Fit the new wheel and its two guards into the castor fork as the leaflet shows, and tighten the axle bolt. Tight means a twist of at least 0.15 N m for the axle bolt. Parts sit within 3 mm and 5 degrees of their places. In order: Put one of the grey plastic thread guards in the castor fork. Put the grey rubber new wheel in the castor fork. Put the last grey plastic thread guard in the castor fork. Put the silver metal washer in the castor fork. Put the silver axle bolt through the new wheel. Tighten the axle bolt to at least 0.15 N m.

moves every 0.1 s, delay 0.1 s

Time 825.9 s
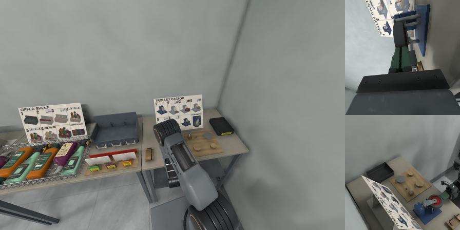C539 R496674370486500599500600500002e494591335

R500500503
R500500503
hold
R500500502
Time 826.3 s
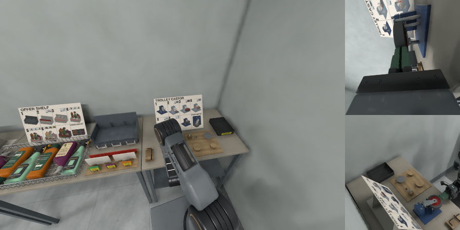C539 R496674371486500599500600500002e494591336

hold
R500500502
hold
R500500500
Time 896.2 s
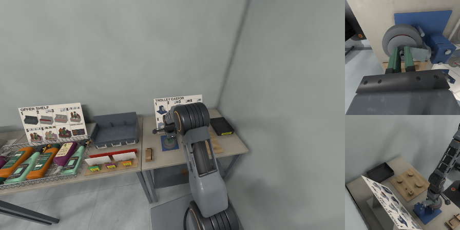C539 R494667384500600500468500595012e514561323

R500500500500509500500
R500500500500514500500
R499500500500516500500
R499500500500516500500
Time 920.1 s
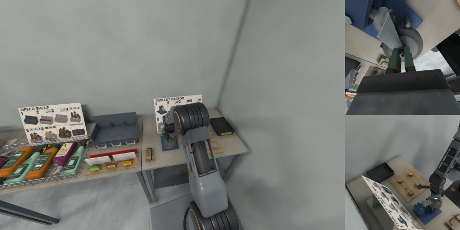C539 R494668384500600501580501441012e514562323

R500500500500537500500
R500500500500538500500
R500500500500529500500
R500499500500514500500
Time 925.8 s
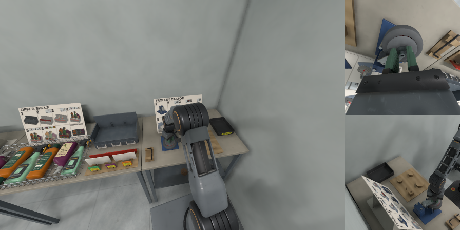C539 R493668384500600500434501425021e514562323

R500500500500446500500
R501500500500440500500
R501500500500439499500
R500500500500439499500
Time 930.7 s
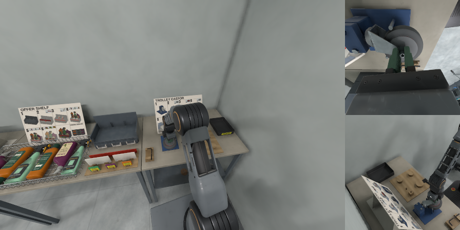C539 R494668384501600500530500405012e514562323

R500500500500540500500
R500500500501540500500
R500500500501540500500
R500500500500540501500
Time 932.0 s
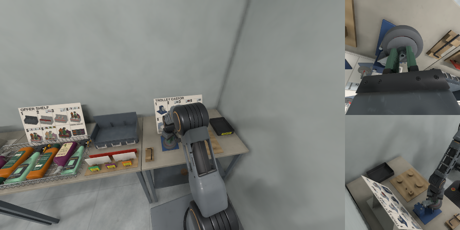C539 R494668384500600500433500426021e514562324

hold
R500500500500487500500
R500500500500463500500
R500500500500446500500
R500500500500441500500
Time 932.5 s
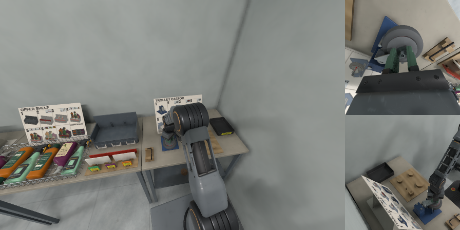C539 R494668384500600500454500411021e514562323

R500500500500439499500
R500500500500439499500
R500500501500441500500
R500500501500439500500
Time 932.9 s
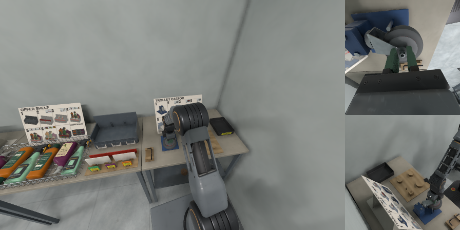C539 R494668384501600501540500408021e514562323

R501500500500440499500
R500499500500440499500
R500499500499439499500
R500500500499440500500
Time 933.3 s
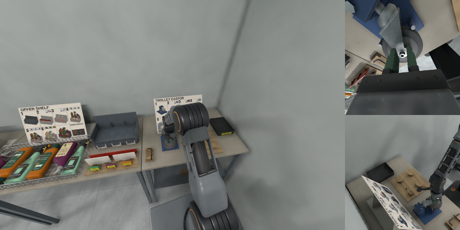C539 R494668384501600501597500474021e514562323

R500501500500440500500
R500500500500440500500
R500500500500452499500
R500500500500477500500
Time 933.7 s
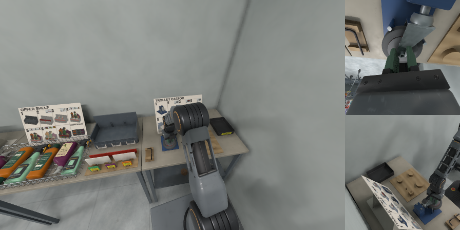C539 R494668384500600501587499550021e514562323

R500500500500494500500
hold
hold
hold
R500500499500500500496
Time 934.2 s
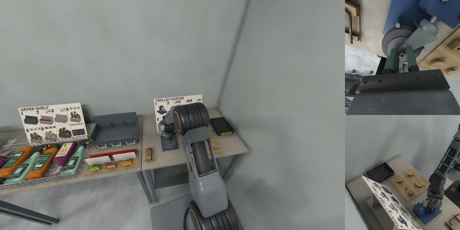C539 R494668384500600501567499575021e514562323

hold
R500500500
R500500500500500500496
hold
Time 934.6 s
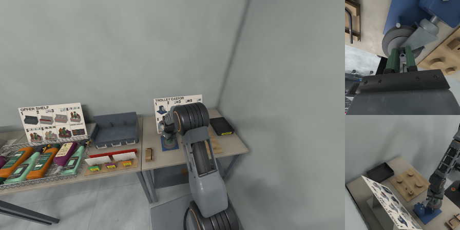C539 R494668384500600501567499575014e514562323

R500500500500500500496
hold
R500500500500500500497
hold
hold
R500500500500500500497
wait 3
R500500500500509500500
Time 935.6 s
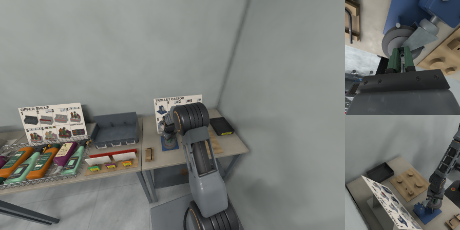C539 R494668384500600501566499575012e514562323

R500500500500525500500
R500500500500536500500
R500500500500540500500
R500500500500540501500
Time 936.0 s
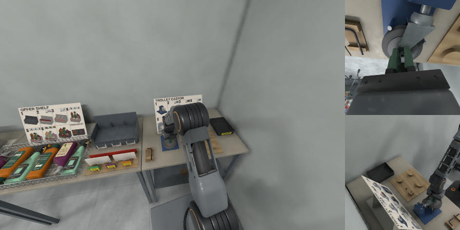C539 R494668384501600501590499544012e514562323

R500500500500540501500
R500500500500540500500
R500500500500540500500
R500500500500541500500
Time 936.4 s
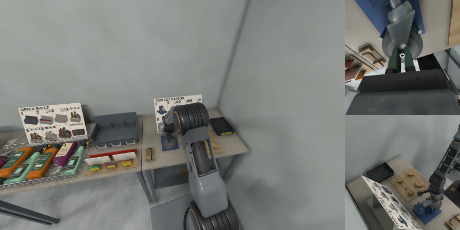C539 R494668384501600501599499486012e514562323

R500500500500540500500
R500500500500539500500
R500500500501540500500
R500500500501540500500
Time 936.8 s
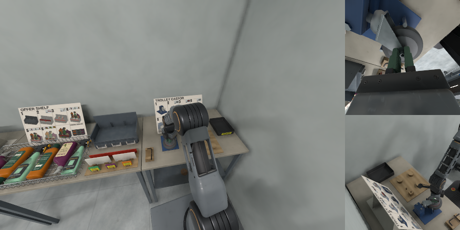C539 R494668384501600500574499432012e514562323

R500500500500540501500
R500500500500539501500
R500500500500540500500
R500500500500540500500
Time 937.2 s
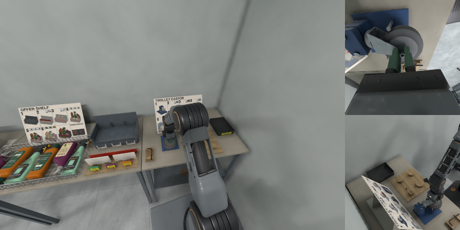C539 R493668384501600500530500405012e514562323

R500500500500540500500
R500500500500540500500
R500500500501540500500
R500500500501540500500
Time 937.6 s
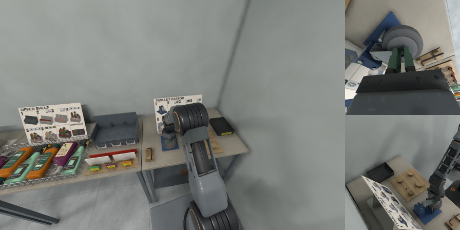C539 R493668384501600500464500407012e513562324

R500500500500531501500
R500500500500515501500
hold
hold
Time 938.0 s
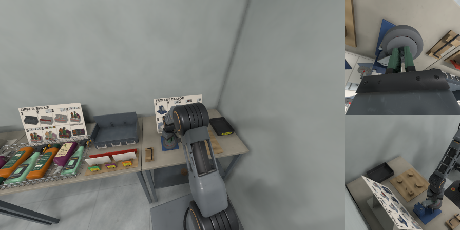C539 R494668384500600500433500426012e514562324

R500500500500500500509
hold
hold
hold
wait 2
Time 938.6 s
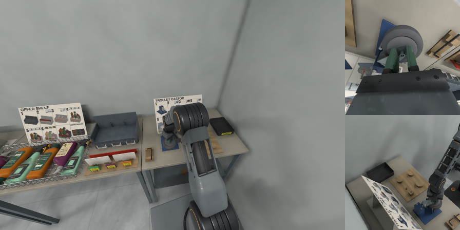C539 R494668384500600500433500426021e514562324

hold
R500500500500487500500
R500500500500463500500
R500500500500445500500
R501500500500441499500
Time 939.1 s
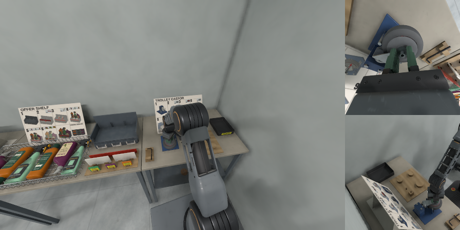C539 R493668384500600500464500407021e514562324

R501500500500440499500
R500500500500440500500
R500500500499439500500
R500499500500440499500
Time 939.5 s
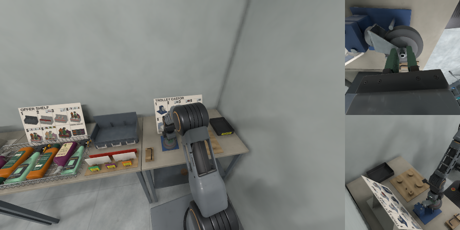C539 R494668384500600500550500413021e514562324

R500500500500440500500
R500500500500440500500
R500500501500439499500
R500500501500440499500
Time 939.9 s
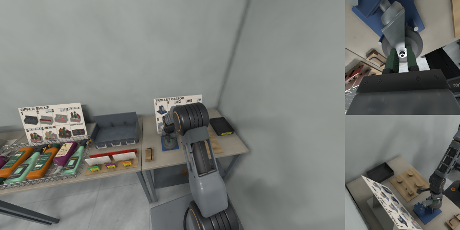C539 R494668384500600501597500474021e514562323

R500500500499440499500
R500500500499441500500
R500500500500453500500
R500500500500477500500
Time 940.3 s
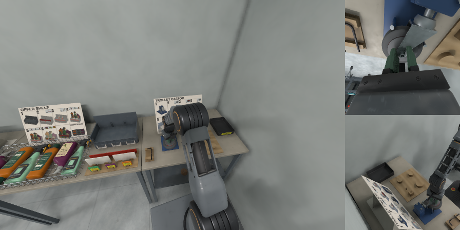C539 R494668384500600501575499566021e514562323

R500500499500494500500
hold
hold
hold
R500500501500501500496
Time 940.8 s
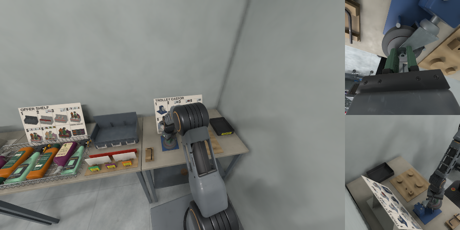C539 R494668384500600501567499575021e514562323

hold
R500500500500500500500
hold
R500499500500500500496
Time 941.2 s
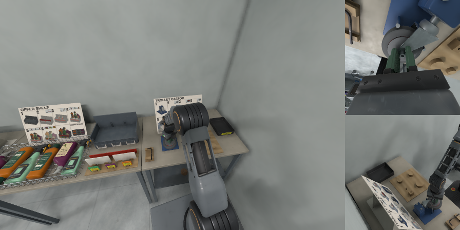C539 R494668384500600501567499574017e514562323

hold
R500500500500500500497
hold
R500500500500500500497
hold
R500500500500500500497
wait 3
R500500500500509500500
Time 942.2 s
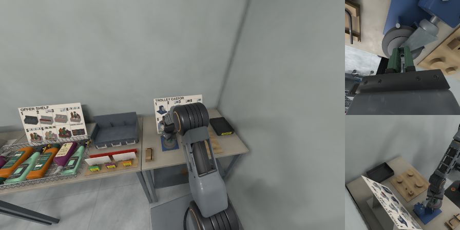C539 R494668384500600501567499574012e514562323

R500500500500525500500
R500500500500536500500
R501500500500540500500
R501500500500540500500
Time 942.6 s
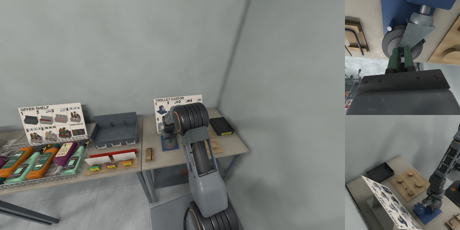C539 R494668384501600501590499543012e514562323

R500500500500540500500
R500500500500540500500
R500500500501539500500
R500500500501540500500
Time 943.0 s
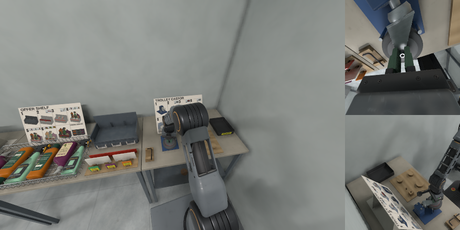C539 R494668384501600500600499492012e513562324

R500500500500541501500
R500500500500540501500
R500500500500539500500
R500500500500540500500
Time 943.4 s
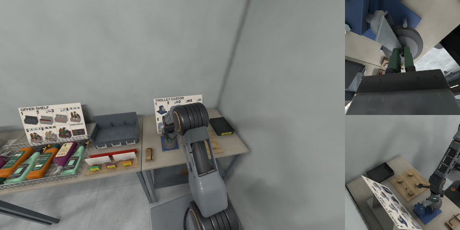C539 R494668384501600500573500432012e514562324

R500500500500540500500
R500500500500540500500
R500500500501541500500
R500500500501540501500
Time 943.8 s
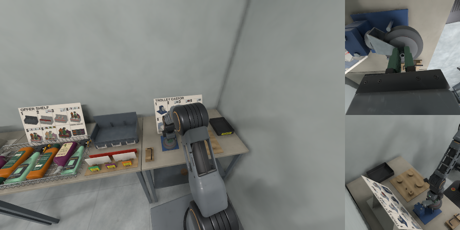C539 R494668384501600500522500402012e514562324

R500500500500540501500
R500500500500540500500
R500500500500540500500
R500500500500540500500
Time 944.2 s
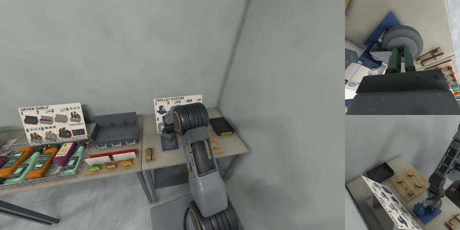C539 R494668384500600500463500407012e514562324

R500500500500531500500
R500500500500515500500
hold
hold
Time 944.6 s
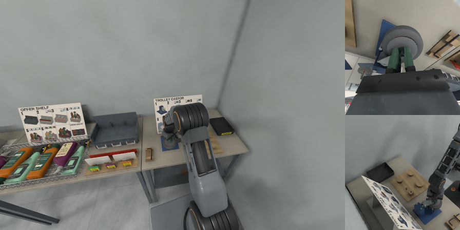C539 R494668384500600500433500426012e514562324

R500500500500500500509
hold
hold
hold
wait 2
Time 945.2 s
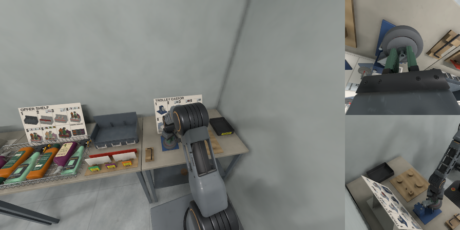C539 R494668384500600500433500426021e514562324

hold
R500500500500487500500
R500500500500463500500
R500500500500445500500
R500500500500440499500
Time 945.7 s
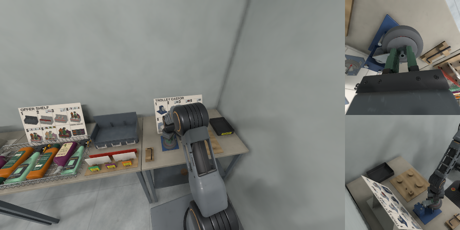C539 R494668384500600500463500407021e514562324

R500500500500440499500
R500500500500440500500
R501500500499439500500
R501500501500440499500
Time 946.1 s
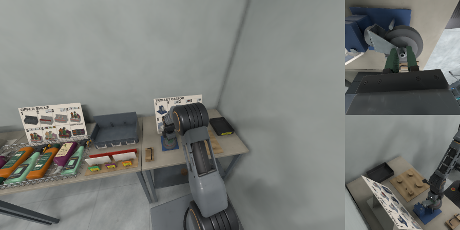C539 R494668384501600501550500413021e514562323

R500500501500440499500
R499499500500440500500
R499499500499439500500
R500500500500440500500
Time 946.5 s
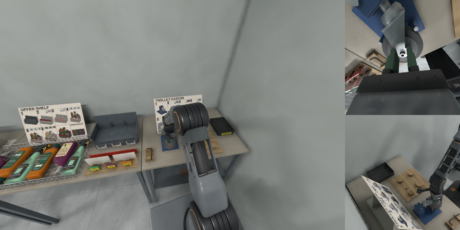C539 R494668384501600501599500485021e514562323

R500501500500440499500
R501500500500440499500
R500500500500453500500
R500500500500477500500
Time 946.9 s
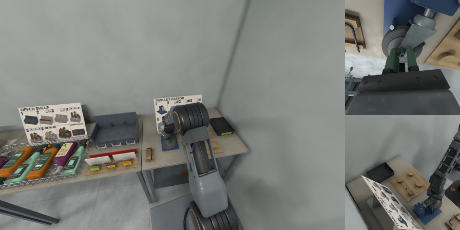C539 R494668384500600502575499566021e514562323

hold
hold
R501500500500500500500
hold
R500500500
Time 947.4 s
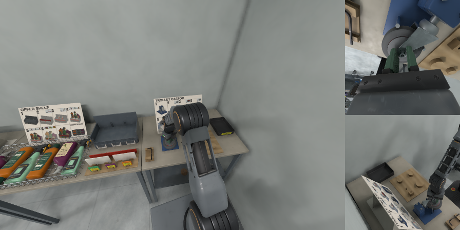C539 R494668384500600502567499574021e514562323

hold
hold
R500500500500500500496
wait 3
R500500500500500500496
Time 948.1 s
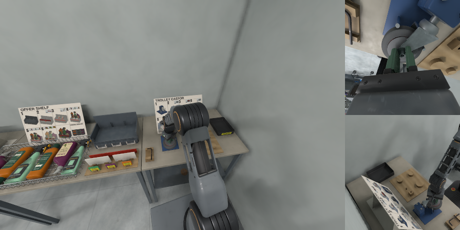C539 R494668384500600502567499574017e514562323

hold
R500500500500500500497
hold
R500500500500500500497
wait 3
R500500500500500500497
hold
hold
R500500500500509500500
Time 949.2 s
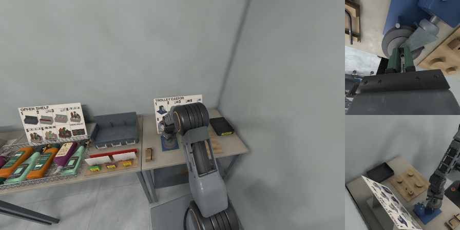C539 R494668384500600502567499574012e514562323

R500500500500525500500
R500500500500536500500
R500500500500539500500
R500500500500540501500
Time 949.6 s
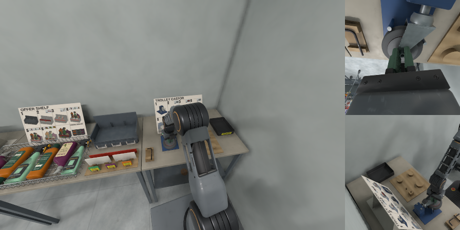C539 R494668384501600502590499543012e514562323

R500500500500540501500
R500500500500540500500
R500500500500540500500
R500500500500540500500
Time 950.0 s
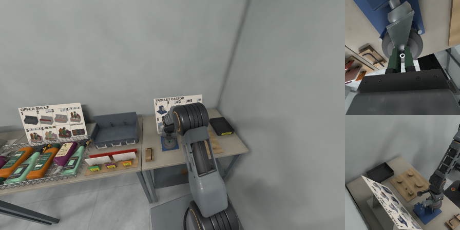C539 R494668384501600501600499492012e514562323

R500500500500540500500
R500500500500540501500
R500500500501540501500
R501500500501540500500
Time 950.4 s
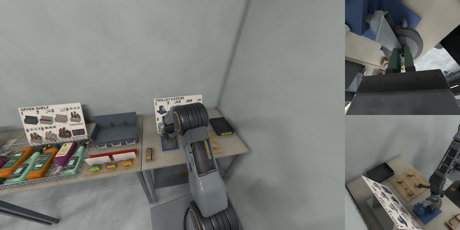C539 R494668384501600500573500432012e513562324

R501500500500540500500
R500500500500540500500
R500500500500540500500
R500500500500540501500
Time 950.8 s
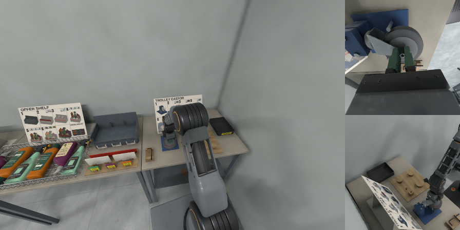C539 R494668384501600500529500404012e513562324

R500500500500540501500
R501500500500540500500
R500500500500540500500
R500500501500540500500
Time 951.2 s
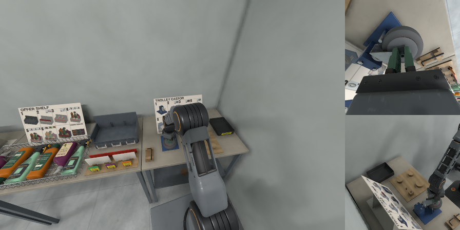C539 R494668384501600500464500407012e514562324

R500500501500532500500
R500500501501515500500
R500500501501504500500
hold
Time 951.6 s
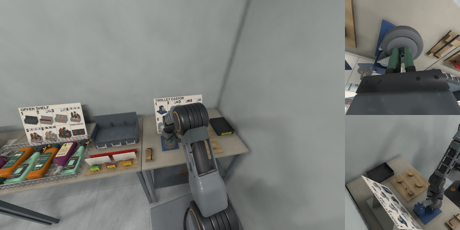C539 R494668384500600500433500426012e514562324

hold
R500500500500500500515
R500500500500500500508
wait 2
R500500500500500500496
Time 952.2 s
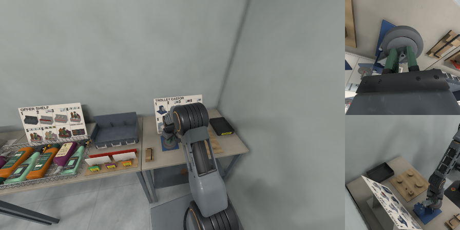C539 R494668384500600500433500426026e514562324

hold
hold
hold
hold
